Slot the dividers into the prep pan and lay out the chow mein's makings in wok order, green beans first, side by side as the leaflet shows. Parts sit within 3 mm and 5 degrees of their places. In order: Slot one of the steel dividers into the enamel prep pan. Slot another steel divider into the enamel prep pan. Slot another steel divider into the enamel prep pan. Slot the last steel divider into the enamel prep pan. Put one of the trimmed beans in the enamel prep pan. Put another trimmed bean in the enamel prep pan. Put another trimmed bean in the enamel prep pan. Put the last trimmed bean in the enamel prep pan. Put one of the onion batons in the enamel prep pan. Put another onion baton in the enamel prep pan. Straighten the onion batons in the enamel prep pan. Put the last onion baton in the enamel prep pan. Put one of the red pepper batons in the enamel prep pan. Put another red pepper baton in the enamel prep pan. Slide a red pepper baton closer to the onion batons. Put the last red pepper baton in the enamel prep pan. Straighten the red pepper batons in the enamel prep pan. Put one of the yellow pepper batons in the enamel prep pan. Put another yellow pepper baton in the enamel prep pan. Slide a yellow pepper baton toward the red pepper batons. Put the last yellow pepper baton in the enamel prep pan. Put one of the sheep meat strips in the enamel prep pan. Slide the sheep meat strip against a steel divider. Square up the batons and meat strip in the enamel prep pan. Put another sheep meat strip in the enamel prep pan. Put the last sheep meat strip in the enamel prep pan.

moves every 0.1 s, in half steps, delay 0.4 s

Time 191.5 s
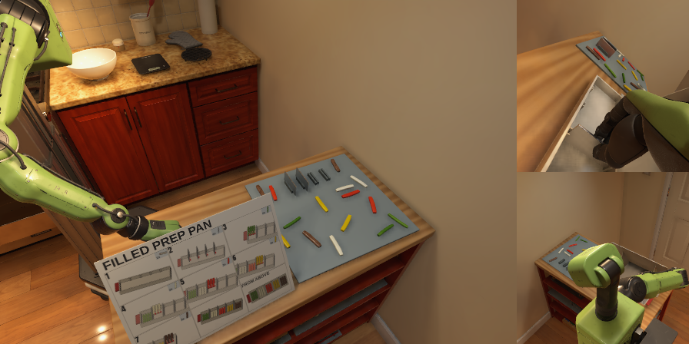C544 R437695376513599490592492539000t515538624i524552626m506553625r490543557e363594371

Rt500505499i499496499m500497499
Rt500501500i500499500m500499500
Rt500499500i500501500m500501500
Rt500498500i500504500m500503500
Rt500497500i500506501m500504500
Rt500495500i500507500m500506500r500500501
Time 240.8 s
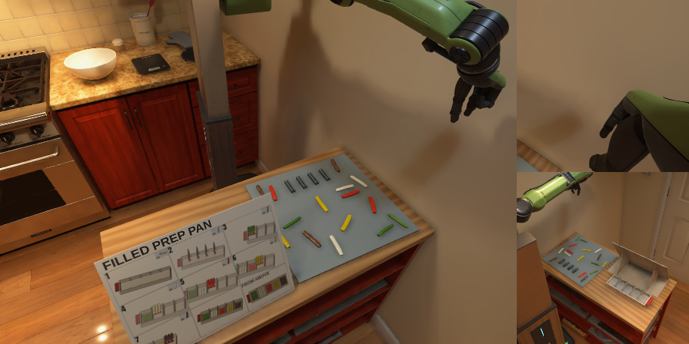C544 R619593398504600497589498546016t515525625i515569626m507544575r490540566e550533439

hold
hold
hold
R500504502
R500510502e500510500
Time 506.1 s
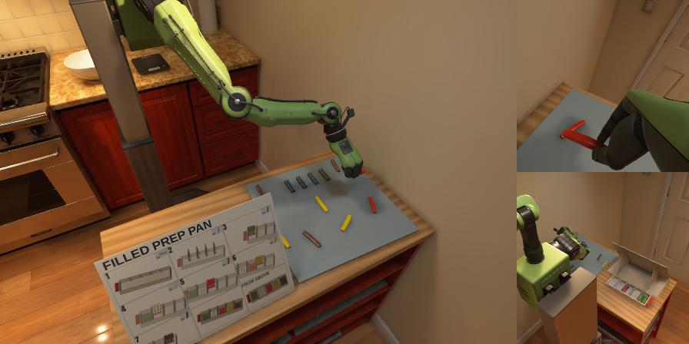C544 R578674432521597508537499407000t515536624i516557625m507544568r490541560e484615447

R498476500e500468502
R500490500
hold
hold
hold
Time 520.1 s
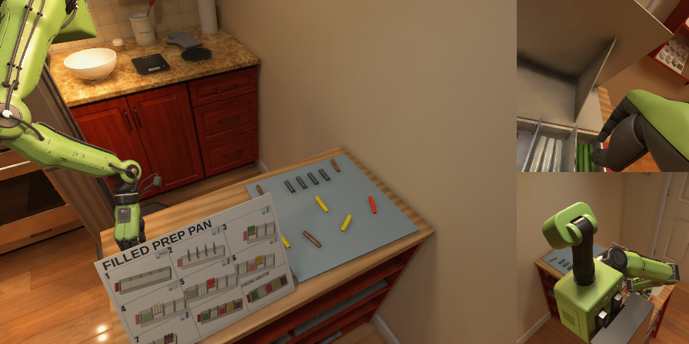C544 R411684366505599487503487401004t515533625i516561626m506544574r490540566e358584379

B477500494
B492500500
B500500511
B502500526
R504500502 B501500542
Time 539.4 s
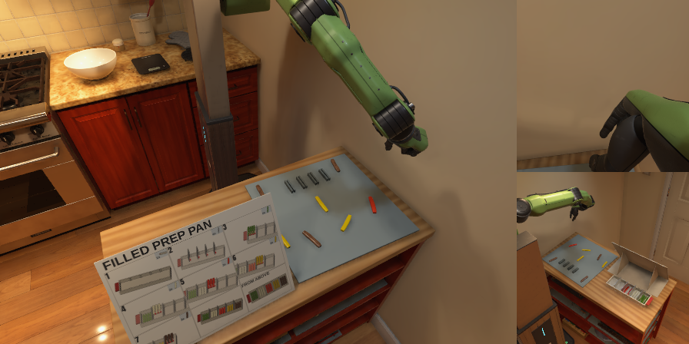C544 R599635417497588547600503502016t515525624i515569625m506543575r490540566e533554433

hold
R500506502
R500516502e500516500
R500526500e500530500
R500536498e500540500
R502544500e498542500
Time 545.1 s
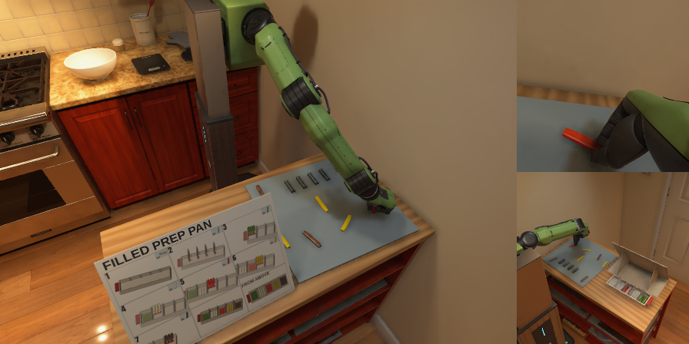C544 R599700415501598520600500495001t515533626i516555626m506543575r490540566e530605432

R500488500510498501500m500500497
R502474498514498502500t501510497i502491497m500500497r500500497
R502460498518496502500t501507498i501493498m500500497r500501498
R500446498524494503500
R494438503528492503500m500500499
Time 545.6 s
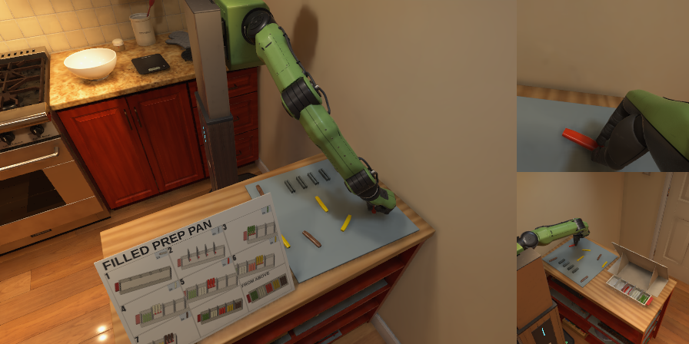C544 R599700415500597522600501495000t515534625i516555626m506543570r490540562e530605433

R480452518527486507500m500500501
R466470532523480509500
R457482540521474510500t502509498i502491497
R451490545519472510500m500501499
R449494547519472510500t502510497i502490496m500501498r500501499
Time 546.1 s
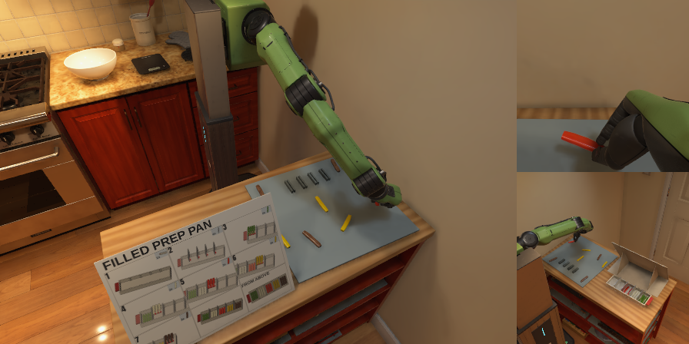C544 R598687416495591542600504502000t515534625i516555627m506543567r490541559e533603433

R446494548521474508500
R444492548523474509500i501490497m500500498r500501498
R442492548523476509500
R442494550523476507500
R440494552526478505500
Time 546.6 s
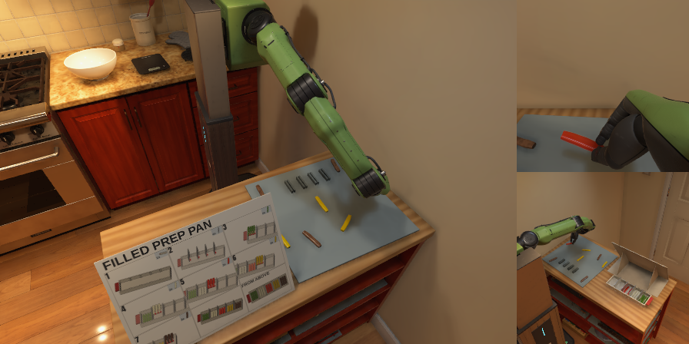C544 R585683428476580555596510527000t515534625i517555626m506544566r490542559e533602433

R436492549528478505500i501491497
R432492549528480503500t501509498
R430492551530484501500t502509498r500500501
R430490553532486500500t502510497i502490496
R430492549530488499500i502490497
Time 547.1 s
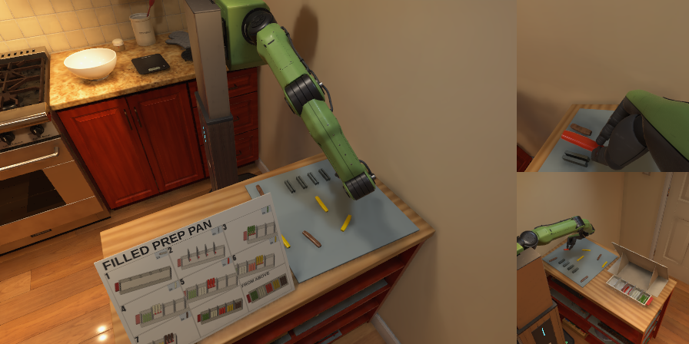C544 R570682440459566563587508548000t515535625i516555626m506544565r490542557e531602432

R435492545528492497500r500500499
R443492538525494497500t501509497i501491497r500500499
R454492529519496496500t501508498i501491497
R467494523514498498500t501507498i501492497m500500501r500500501
R478496516510500499500i501493498m500500502r500499502
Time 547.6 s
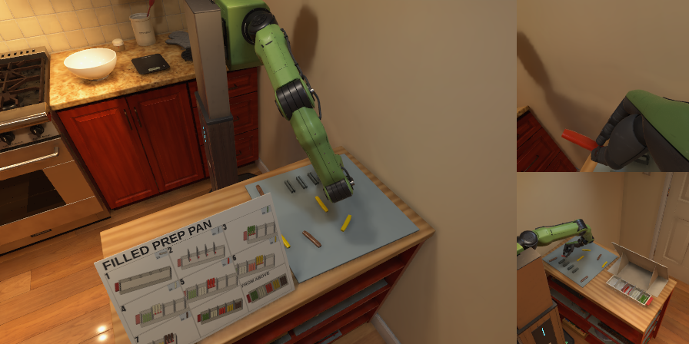C544 R549679455448545573578491561000t516535625i517555626m506544565r490542558e522606431

R489498507
Rm500500502r500499502
hold
hold
B500500497
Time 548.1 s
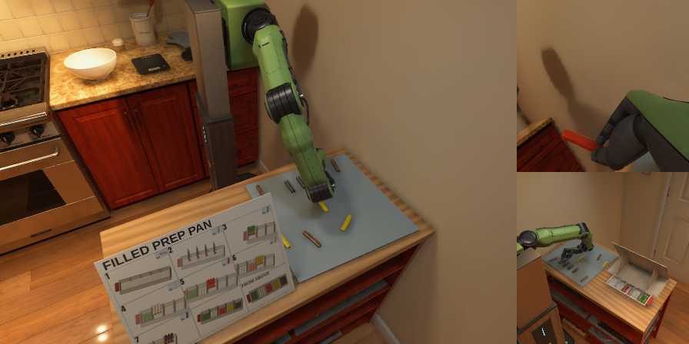C544 R539677461448535578577480561001t516534625i516555626m506544566r490542558e518607431

B500500489
B500500476
R498500500 B500500464
R496500500 B500500453
B500500444
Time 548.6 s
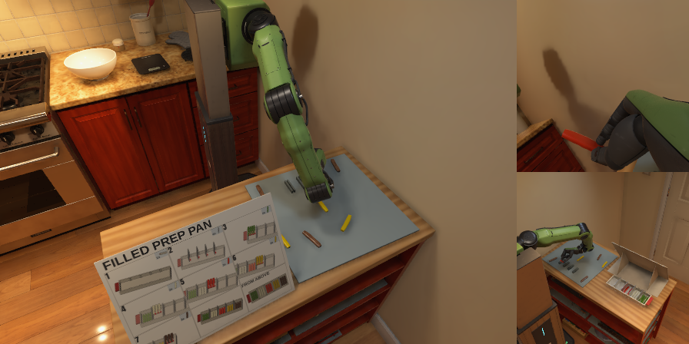C544 R538677461449535578578480560001t516534625i516555626m506544568r490541560e516607430

B500500436
B500500430
R498498500 B500500426
B500500424
B500500424
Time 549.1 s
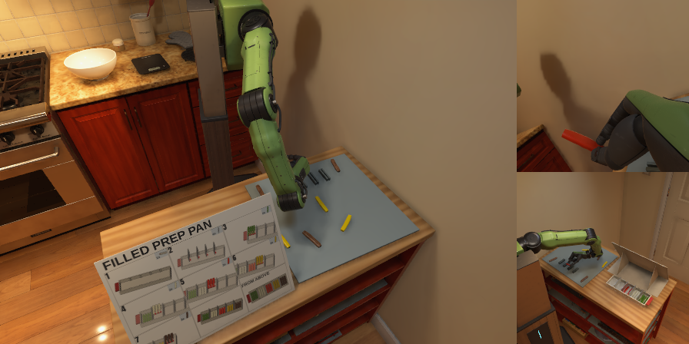C544 R520677451464535587587480544001t516534625i516555626m506544568r490541560e494607425

B500500426
B500500430
B500500437
B500500445
R502500500 B500500454
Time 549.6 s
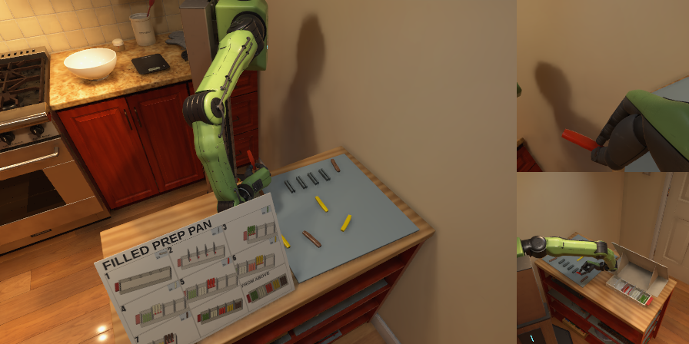C544 R491677443490535593596480518001t516534625i516555626m506544568r490541560e458607426

B500500465
B500500477
R504498500 B500500489
hold
hold
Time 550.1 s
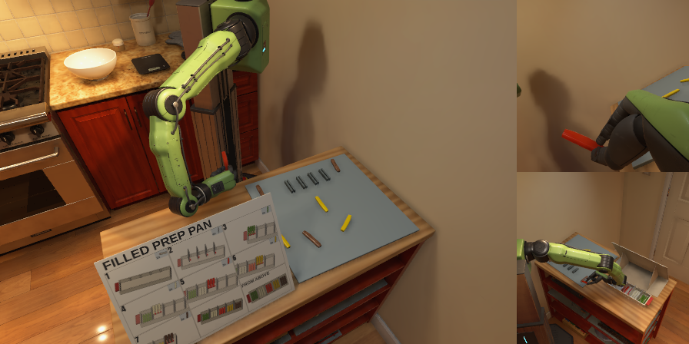C544 R470677443509535593598480498001t516534625i516555626m506544568r490541560e434607432

hold
R500500502
hold
hold
R497500492496500500500
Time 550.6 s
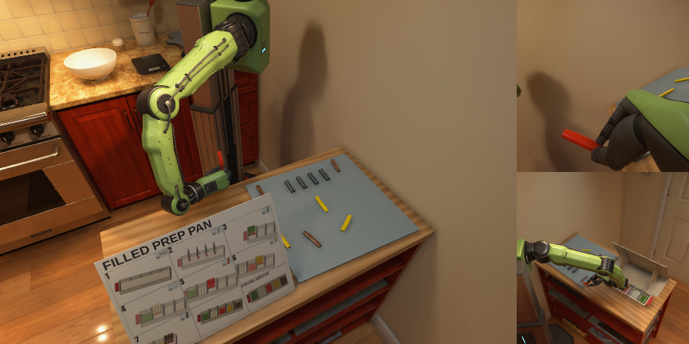C544 R468677443511535593598480497001t516534625i516555626m506544568r490541560e432607433

R494500481490498497500
R491500471485496494500
R488500460479496492500
R483498450473496491500
R480498441469494490500
R477498439467494490500
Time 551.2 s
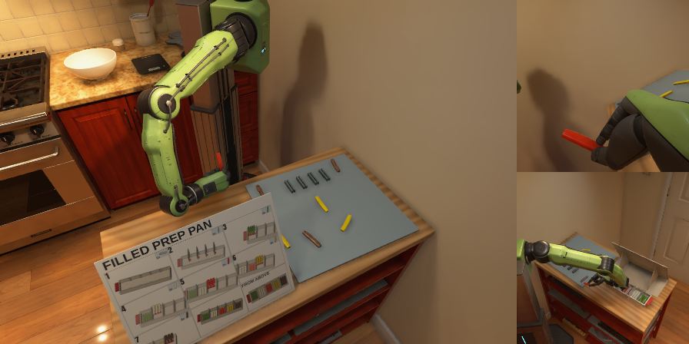C544 R467677439510541591597477499001t516534625i516555626m506544568r490541560e433607432

R477498439465496492500
R476498441465496492500
R478498443464496494500
R478500443464496494500
R478500443464496496500
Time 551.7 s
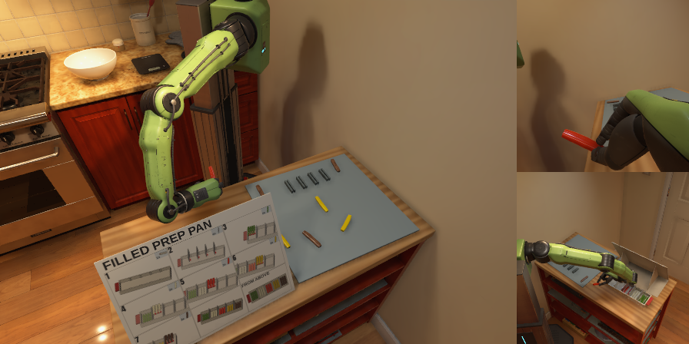C544 R461678422511565575595471511001t516534625i516555626m506544568r490541560e437605430

R478500445464496496500
R478500447464494498500
R478500447464494498500
R480500447464496500500
R480502447464494500500
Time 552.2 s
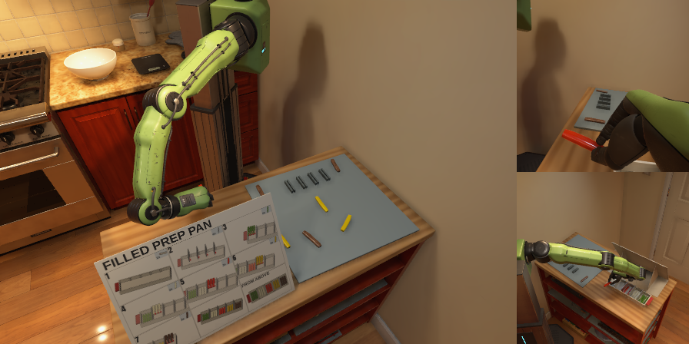C544 R455679405513586550593472525001t516534625i516555626m506544568r490541560e439604428

R477502449464494502500
R479502453468494502500t500507498i501492497
R483502456470494503500
R484500462474494501500
R487500470480496502500
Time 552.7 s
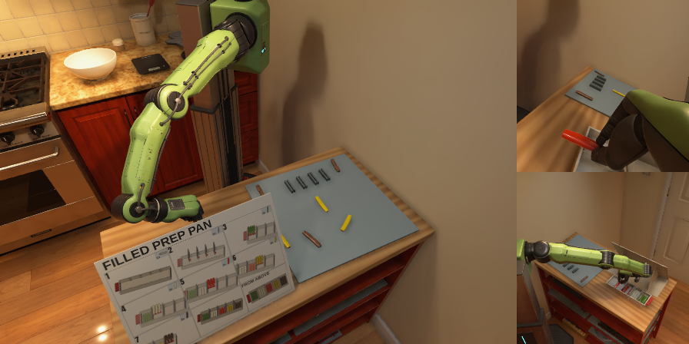C544 R449679390511598519591482538001t516534625i516555626m506544568r490541560e440604428

R490500479486498502500
R494500485490498503500
R497500492494498501500
hold
hold
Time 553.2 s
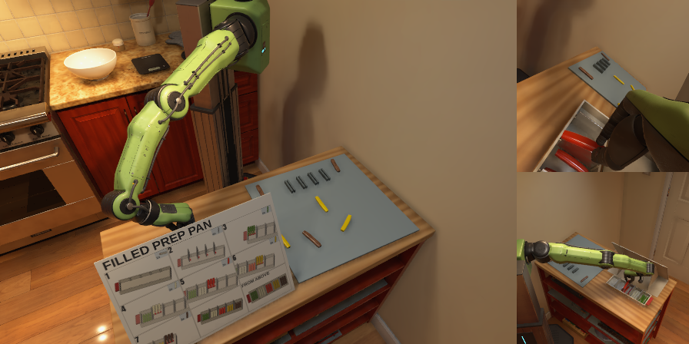C544 R445680380509600497589493545001t515534625i516555626m506544568r490541560e440604427

hold
R500494502
R500482502e500482500
R500466500e500464500
R502458502e500458500
R500460504e498460500
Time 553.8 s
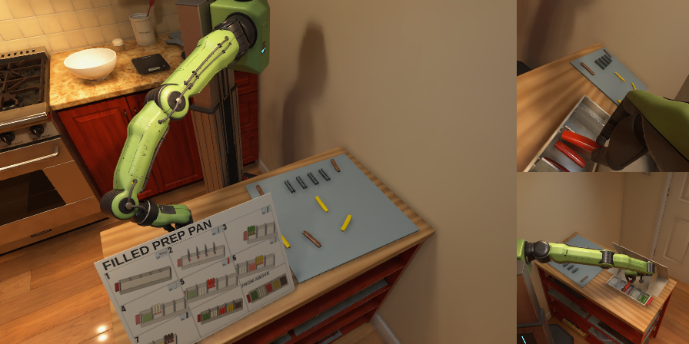C544 R445679378509599495588494546001t515534625i516555626m506544568r490541560e440604427

R500472502e498470500
hold
hold
hold
hold
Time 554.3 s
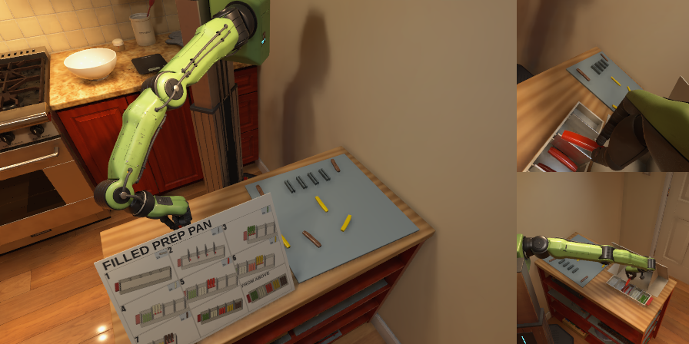C544 R445670379509599495589495546001t515534625i516555626m506544568r490541560e440594427

hold
R500508500496500498500
R498520500492502495500
R498534502489504495500
R498544500485504494500
R498546502483504492500
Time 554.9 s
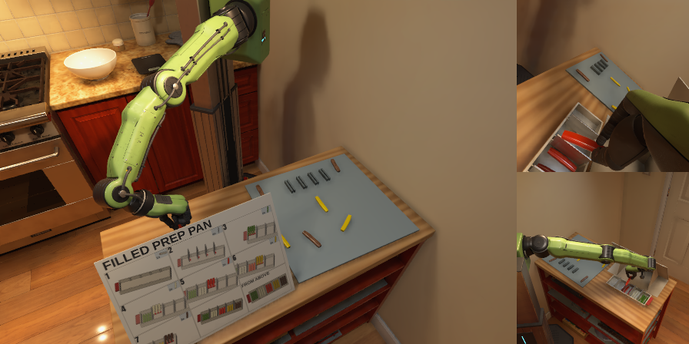C544 R445670378509599494589495546001t515534625i516555626m506544568r490541560e440594428

R500542502485504492500
R500532502488504497500
R500522502492504497500
R502512502
hold
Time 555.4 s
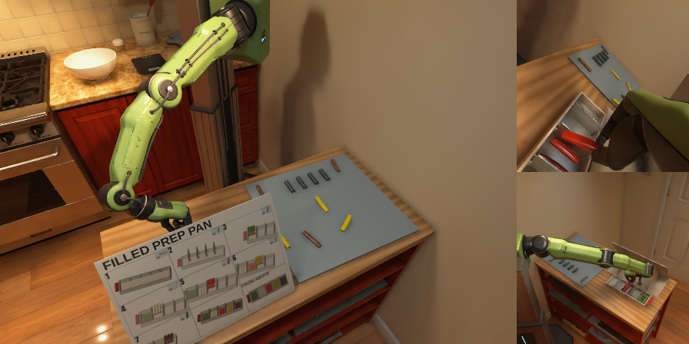C544 R444680378515597482590494544001t515534625i516555626m506544568r490541560e435599431

hold
hold
R500504500
R500516500e500516500
R500532500e500534500
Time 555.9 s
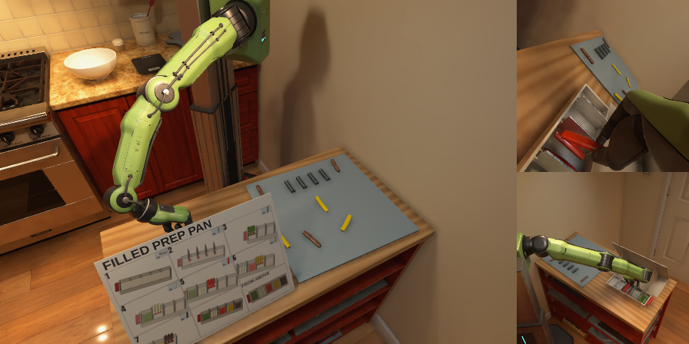C544 R445685378516596477591495542001t515534625i516555626m506544568r490541560e434601433

R498540498t502508498i501493498e500542498
R500538498e500540498
R500526500e500528500
R500510500
hold
hold
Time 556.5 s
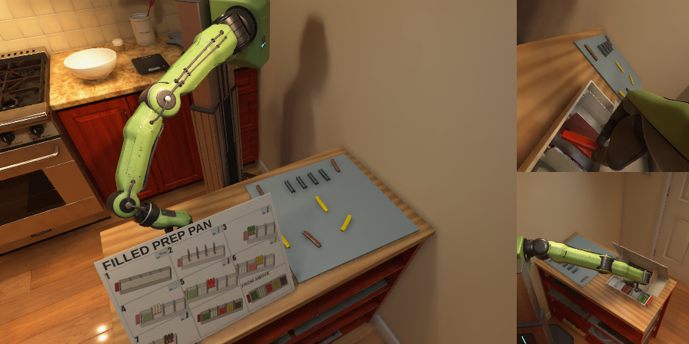C544 R444691378516596477591495542001t515534625i516555626m506544568r490541560e434607433

hold
R500504500504508500500
R500506500506514499500
R500504500504510498500
hold
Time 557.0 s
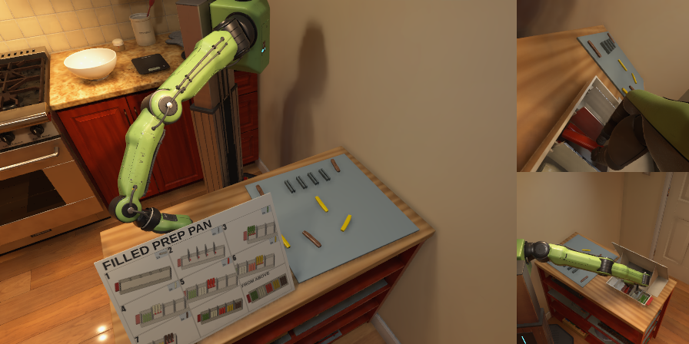C544 R445694378516596477591495542001t516534625i516555626m506544568r490541560e434610433

hold
Rt500506499i501494498
Rt500502500i500498500
Rt500499500i500501500
Rt500498500i500502500
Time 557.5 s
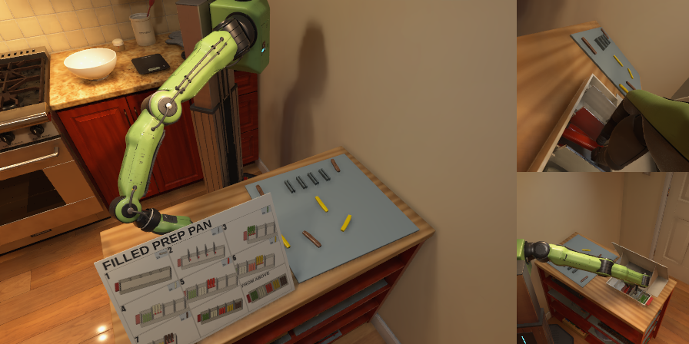C544 R444695378515597479593493536001t516534625i516555626m506544568r490541560e434611433

Rt501496499i500503499
Rt500497499i499508500
Ri499506499
Rt499500500i499505500m500500502r500500502
hold
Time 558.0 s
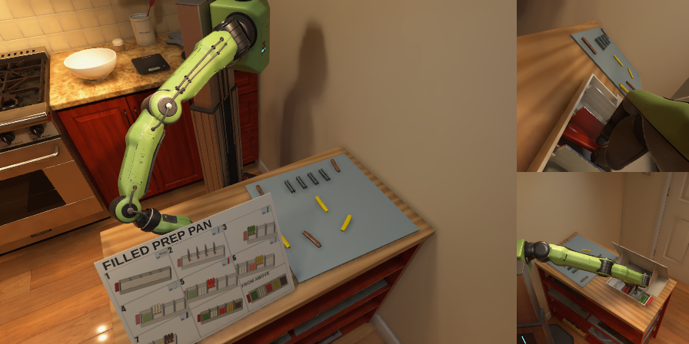C544 R444695378515597479593493536003t516531625i516555626m506544568r490541560e433611433

hold
R502496500i500503500
R502488500e500490500
R502476502e500476500
R500464502t500501500i499501500m500499501r500499501e500462500
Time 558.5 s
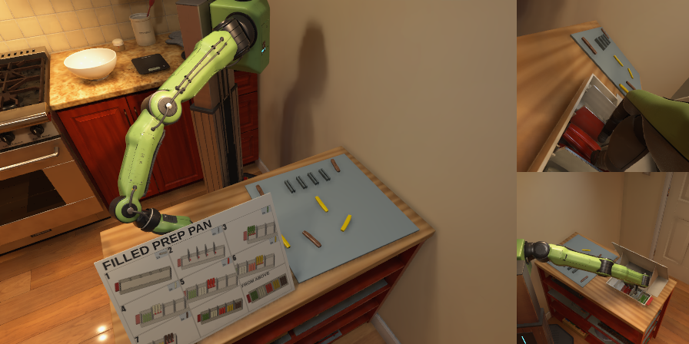C544 R444695378515597478593494536006t515531624i515561626m506544570r490541562e433611433

R500454502t500502500i500499500m500500502r500499502e500458500
R500444502i500498500m500500502r500499503e502454498
R502446502m500500502e502454498
R502454502m500500502r500500502e500456500
R502454502e500456500
